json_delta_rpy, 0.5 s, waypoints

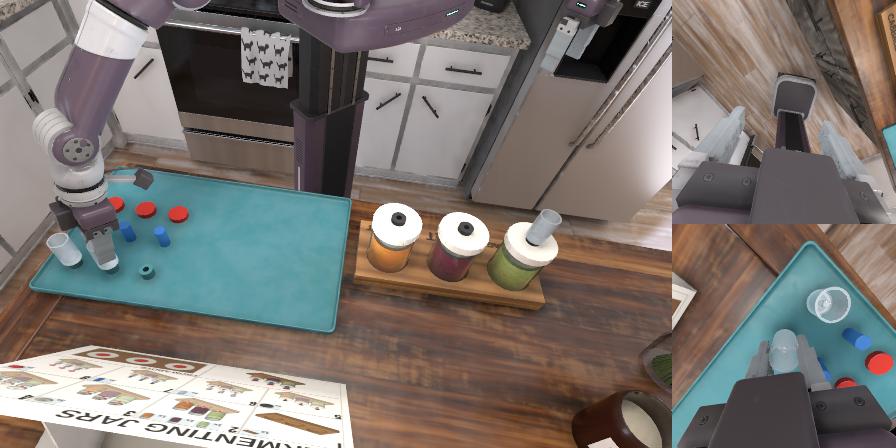R 119 -749 69, 2 -18 -98, -99 -10 0, 32. L 384 151 300, 0 0 -100, 0 -100 0, 94. Base. Camera 664 -715 641, -46 45 -76, 63 77 8

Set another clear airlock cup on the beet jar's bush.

{"right": {"position": {"x": 25.2, "y": 35.7, "z": 40.2}, "rotation": {"roll": 0.3, "pitch": 0.0, "yaw": 5.2}, "grip": 0.25}, "left": {"position": {"x": -0.2, "y": 0.5, "z": 0.0}, "rotation": {"roll": -0.1, "pitch": 0.0, "yaw": 0.0}}, "base": {"forward": -0.1, "left": -0.1, "turn_left": 0.0}}
